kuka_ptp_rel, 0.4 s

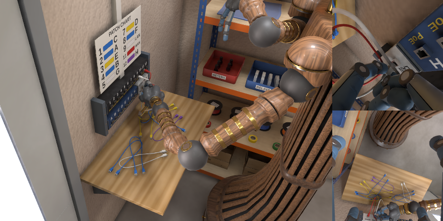R joints -73 104 57 136 -132 -113 -138, 355 -165 592, -19 15 -97, 43 90 5, 195, tips 0 -110 179, 109 0 179, 0 109 179, -109 0 179. L joints 48 62 -110 97 -16 -5 -12, 773 -30 217, 57 -78 -26, 80 60 -3, 0, tips 0 -21 145, 13 0 180, 0 24 105, -13 0 179. Torso joints 479. Base. Camera 266 1226 1254, 22 -72 -66, -94 -34 5

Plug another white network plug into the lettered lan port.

L: PTP_REL {A1 0.20, A2 -0.53, A3 0.33, A4 -0.01, A5 -0.69, A6 0.08, A7 -0.62}
